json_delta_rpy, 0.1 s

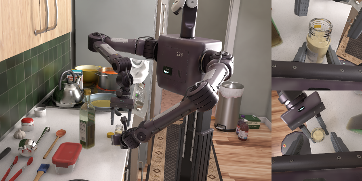R 396 -81 128, 28 23 -93, 65 -76 1, 67. L 400 -88 45, -33 -84 -43, -93 36 0, 42. Camera 1264 963 718, -65 -70 -30, -75 66 5

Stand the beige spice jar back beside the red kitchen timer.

{"right": {"position": {"x": 0.4, "y": 0.9, "z": -3.0}}, "left": {"grip": 0.30}}
